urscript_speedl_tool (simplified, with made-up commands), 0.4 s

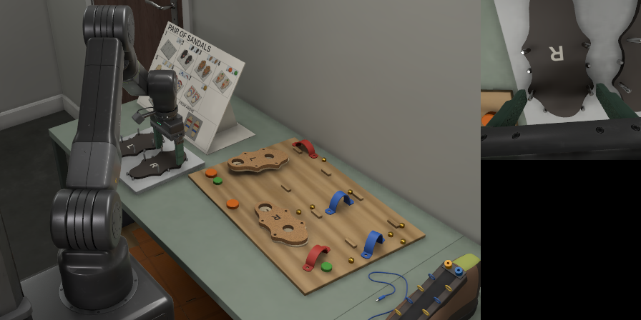R -216 1026 1585, 0 100 0, -62 0 79, 101. Base. Camera 1071, 0 55 83, 100 1 0

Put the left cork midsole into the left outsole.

speedl(in_tool([-0.060, -0.056, -0.129, 0.01, 0.03, 0.04]), a=5)
rq_move(41)
set_base([0.000, 0.000, 0.000])
